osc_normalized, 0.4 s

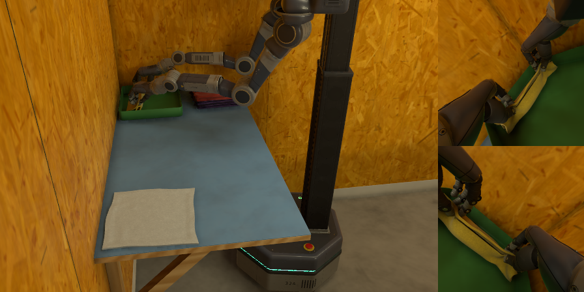R 723 -186 851, 44 1 -90, 87 22 43, 2, tips 16 37 125, 23 53 127, 4 55 125, -12 45 120, -28 49 109. L 691 -39 850, 40 -18 -90, -82 37 -44, 1, tips 13 -44 124, 16 -60 126, 4 -61 123, -13 -57 120, -28 -57 109. Base. Camera 235 1554 1564, 6 -86 -50, -100 -6 -1

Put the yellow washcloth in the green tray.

[-0.122, -0.026, -0.084, -0.004, -0.024, 0.013, 1.00, 0.000, 0.000, 0.000, 0.000, 0.000, 0.000, 0.000, 0.000, 0.000, 0.000, 0.000, 0.000, 0.000, 0.000, 0.000, -0.112, -0.024, -0.077, -0.002, -0.025, -0.002, 1.00, 0.000, 0.000, 0.000, 0.000, 0.000, 0.000, 0.000, 0.000, 0.000, 0.000, 0.000, 0.000, 0.000, 0.000, 0.000, 0.000, 0.000, 0.000]
